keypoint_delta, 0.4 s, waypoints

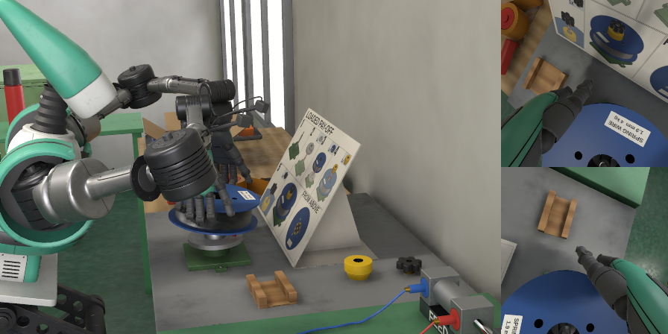R -99 487 1441, 11 81 57, -10 58 -81, 0, tips 64 96 80, 23 79 105, 4 84 111, -13 79 106, -35 68 91. L -80 487 1556, -11 81 -58, -10 -59 -80, 0, tips 64 -96 80, 23 -82 106, 5 -84 110, -13 -78 106, -32 -68 91. Base. Camera 629, -1 27 96, 100 4 0

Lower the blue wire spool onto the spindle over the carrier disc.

R500499501497501497496501497t500500499i500499499m500500500r500500500l501489494 L496498498505503502506503502t500500500i498512491m500506503r500503499l500497501 B500500500
